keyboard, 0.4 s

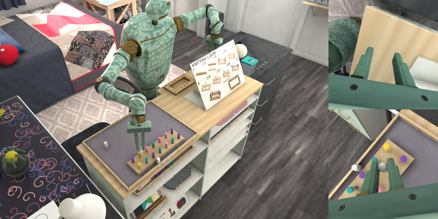R -130 941 778, 4 80 -60, -100 -1 -8, 16. L 336 949 1663, 0 100 1, 78 0 -63, 36. Base. Camera 1050, -1 67 74, 100 2 0

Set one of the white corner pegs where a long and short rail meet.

R> d26 r1 w64 q16 x9
